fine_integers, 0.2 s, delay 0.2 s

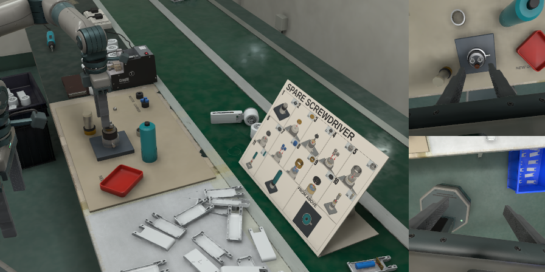R 409 -309 236, 0 0 -100, 0 -100 0, 128. L 582 193 124, 0 0 -100, 22 -98 0, 54. Base. Camera 651 -1083 897, 16 81 -56, 98 -19 0
40856,-30903,23640,31411,-11,-39,12800,58216,19281,12369,-31188,-3418,-67,5380,0,0,0

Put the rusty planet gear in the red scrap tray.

40834,-30899,23644,31396,-11,-29,12800,58074,19142,12173,-31228,-3412,-11,5380,15,-6,-3
